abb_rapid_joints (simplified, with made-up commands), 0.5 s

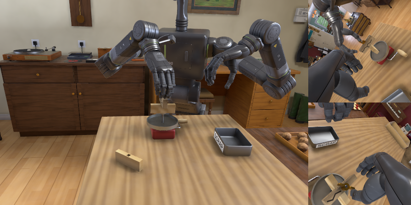R joints 84 9 -52 86 60 -87 14, 553 61 937, 0 0 -100, 64 77 0, 43, tips 14 17 124, 21 75 126, 4 75 125, -12 76 122, -28 77 109. L joints 61 51 -16 111 92 -90 -35, 487 239 972, 30 -7 -95, -25 96 -15, 44, tips 15 -18 124, 21 -76 125, 4 -76 125, -12 -77 122, -27 -79 109. Torso joints 180. Base. Camera 1227 259 1153, -89 -30 -34, -33 94 3
T_ROB_R: MoveAbsJ [84.3,9.0,-52.5,86.5,59.9,-86.8,13.7], v10, fine, tool0;
T_ROB_R: g_MoveTo 42.8;
T_ROB_R: Set_thumb [13.5,17.0,124.3];
T_ROB_R: Set_index [21.0,74.6,125.6];
T_ROB_R: Set_middle [4.1,75.2,125.1];
T_ROB_R: Set_ring [-12.4,76.1,121.8];
T_ROB_R: Set_little [-27.6,77.4,109.4];
T_ROB_L: MoveAbsJ [60.6,50.8,-15.5,110.6,91.8,-89.5,-35.2], v10, fine, tool0;
T_ROB_L: g_MoveTo 43.6;
T_ROB_L: Set_thumb [15.0,-17.7,124.5];
T_ROB_L: Set_index [21.0,-76.3,125.1];
T_ROB_L: Set_middle [4.1,-76.2,125.1];
T_ROB_L: Set_ring [-12.4,-76.6,121.7];
T_ROB_L: Set_little [-27.4,-78.6,109.2];
Set_torso [180.0];
Set_base [0.0,0.0,0.0];

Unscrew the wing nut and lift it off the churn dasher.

T_ROB_R: MoveAbsJ [85.5,4.8,-53.7,82.4,58.3,-85.7,14.3], v60, fine, tool0;
T_ROB_R: g_MoveTo 38.2;
T_ROB_R: Set_thumb [14.8,22.4,124.3];
T_ROB_R: Set_index [20.9,74.8,125.6];
T_ROB_R: Set_middle [4.1,75.1,125.2];
T_ROB_R: Set_ring [-12.4,75.9,121.7];
T_ROB_L: MoveAbsJ [60.5,50.9,-15.4,110.8,91.9,-89.5,-35.1], v10, fine, tool0;
T_ROB_L: g_MoveTo 43.8;
T_ROB_L: Set_thumb [15.3,-17.4,124.2];
T_ROB_L: Set_index [20.9,-76.7,125.3];
T_ROB_L: Set_middle [4.1,-76.4,125.2];
T_ROB_L: Set_ring [-12.5,-77.1,121.6];
T_ROB_L: Set_little [-27.4,-78.4,109.2];
Set_base [0.0,0.1,0.0];
